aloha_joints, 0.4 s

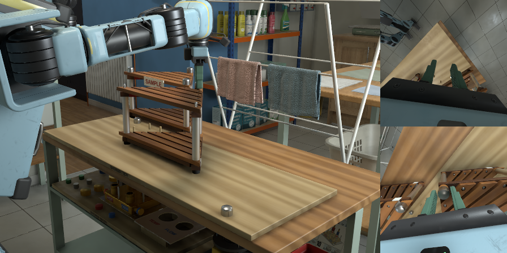R joints 117 5 -96 45 -81 91 75, 633 -81 223, 1 0 -100, -58 -82 0, 33. L joints 128 71 -95 114 101 -99 -9, 412 366 272, 0 -1 -100, 80 60 0, 35. Torso joints 463. Base. Camera -313 -1144 510, 62 73 -29, 76 -65 0
[2.239, 1.237, -1.655, 1.996, 1.769, -1.728, -0.154, 0.32, 2.034, 0.093, -1.682, 0.788, -1.421, 1.586, 1.308, 0.30, 0.463, 0.000, 0.000, 0.000]

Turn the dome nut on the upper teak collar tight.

[2.239, 1.237, -1.655, 1.997, 1.769, -1.728, -0.154, 0.32, 2.022, 0.097, -1.646, 0.790, -1.447, 1.598, 0.381, 0.30, 0.463, 0.000, 0.000, 0.000]
